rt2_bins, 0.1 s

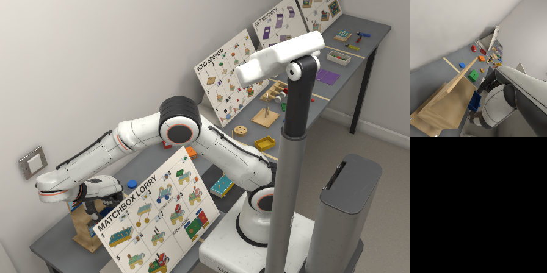R 512 227 131, -15 -6 -99, 5 -100 5, 37, tips 20 27 177, 21 107 178, 9 63 93, -14 59 83, -31 58 75. Base. Camera -308 801 1279, 44 -61 -66, -82 -57 -2

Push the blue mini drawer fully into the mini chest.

0 125 128 128 132 132 124 181 128 128 128 128 128 128 128 128 130 127 129 132 130 126 130 128 128 128
